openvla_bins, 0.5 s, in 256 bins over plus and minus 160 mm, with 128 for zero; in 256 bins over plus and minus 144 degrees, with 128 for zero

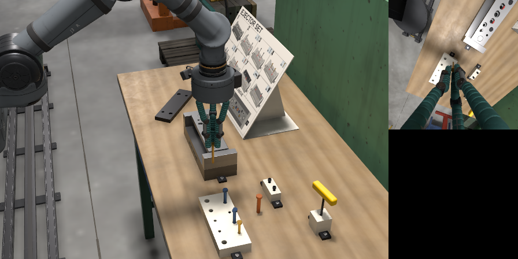R 47 30 1336, 2 83 56, 4 -56 83, 11. Base. Camera 966, -2 -83 -56

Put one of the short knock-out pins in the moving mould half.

121 77 203 128 123 124 16 128 128 128
